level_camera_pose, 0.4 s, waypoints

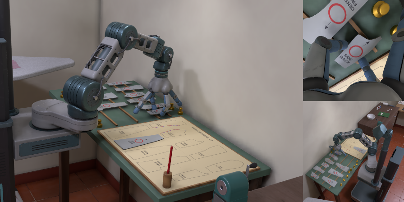R 81 753 1879, 0 100 0, 55 0 -84, 42, tips 0 -30 158, 119 0 143, 0 31 157, -120 0 142. Base. Camera 770, 2 35 93, 100 -7 0
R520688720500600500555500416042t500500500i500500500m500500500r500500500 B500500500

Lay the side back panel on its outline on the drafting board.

R524681710500600500555500416027t500504499i494500504m500495499r508500506
